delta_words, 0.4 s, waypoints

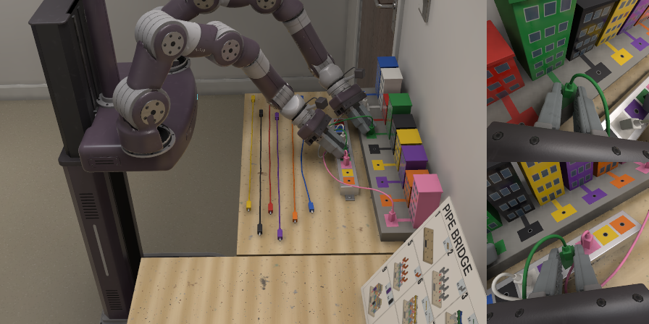R 217 998 1346, 72 60 -35, -44 -1 -90, 21. L 306 999 1452, 55 60 -58, -72 -1 -69, 21. Base. Camera 1049, -3 61 79, 100 5 0

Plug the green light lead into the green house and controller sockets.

R left 11 up 14 away 5 tipaway 0 close 3 L left 8 up 15 away 9 tipaway 0 close 3 B500500500
